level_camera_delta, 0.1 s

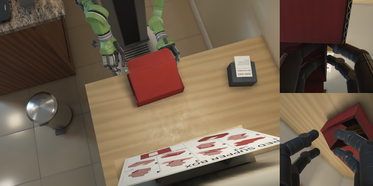R -184 1037 445, 21 82 -53, 39 43 81, 24, tips 18 -20 146, 18 20 147, -18 20 146, -18 -20 146. L 83 1133 488, 34 3 -94, 94 2 34, 0, tips 19 5 146, 18 -7 146, -18 -6 145, -18 6 146. Base. Camera 1253, -7 95 29, 100 8 0

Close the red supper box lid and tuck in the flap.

R546487507512474518501i500499500m500501500r500500500 L500499500499500500500t500469479i500543467m500540468r500461470 B500500500
